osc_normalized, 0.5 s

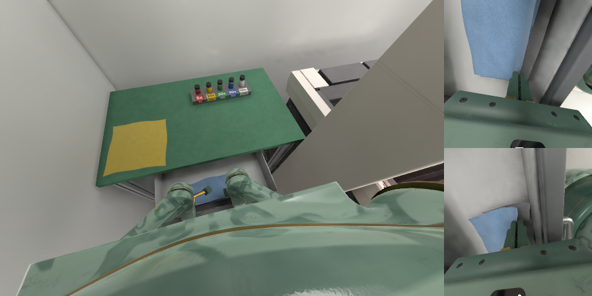R 241 -97 684, 1 -1 -100, -100 0 -1, 2. L 241 87 683, 1 1 -100, -100 0 -1, 2. Base. Camera 130 -16 1352, 46 -12 -88, -24 -97 0

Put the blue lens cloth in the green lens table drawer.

[-0.013, 0.005, -0.010, 0.000, 0.000, 0.000, 0.75, -0.011, 0.001, -0.004, -0.008, 0.015, 0.001, 0.74, 0.000, 0.000, 0.000]
